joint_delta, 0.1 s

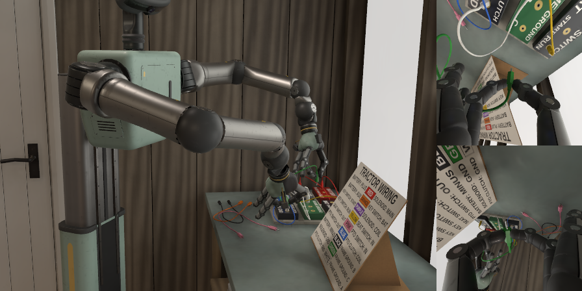R joints 78 17 -97 95 -42 -2 -43, 486 160 158, 0 64 -77, -91 -32 -27, 6, tips 0 -15 129, 23 94 137, 0 9 132, -23 92 138. L joints 109 80 -120 100 -57 13 -19, 520 439 192, 27 -31 -91, 66 75 -6, 4, tips 0 13 144, 23 -78 145, 0 -9 146, -23 -77 145. Torso joints 859. Base. Camera 824 -1216 606, -37 91 -19, 92 38 1

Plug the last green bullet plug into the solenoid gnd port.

R489446498448506494498496t500501499i500504497m500498499r500505496 L448502491459549488532496t500474486i500500500m500537474r500499500 B500500500
